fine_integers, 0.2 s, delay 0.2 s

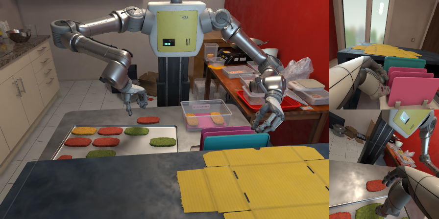R 491 -218 107, -1 2 -100, -75 67 2, 65, tips 12 10 134, 25 92 136, 7 92 136, -11 43 72. L 698 256 117, 28 -67 -69, -96 -22 -18, 16, tips 16 -35 135, 26 -67 135, 7 -67 135, -11 -43 71. Base. Camera 1420 -132 614, -87 4 -48, 5 100 -1
49150,-21806,10717,-12848,28655,333,6513,1198,1047,13430,2541,9171,13586,657,9190,13569,-1066,4327,7157,69768,25614,11725,19658,-17000,10035,1582,1589,-3463,13460,2575,-6659,13510,691,-6670,13492,-1061,-4311,7124,0,0,0

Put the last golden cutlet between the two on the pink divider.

50043,-32320,9429,-16644,26831,248,6546,1224,1023,13431,2539,9188,13586,654,9206,13572,-1066,4335,7079,69740,25589,11704,19661,-17000,10028,1594,1631,-3464,13464,2648,-6621,13512,692,-6666,13495,-1063,-4310,7133,-11,-18,0
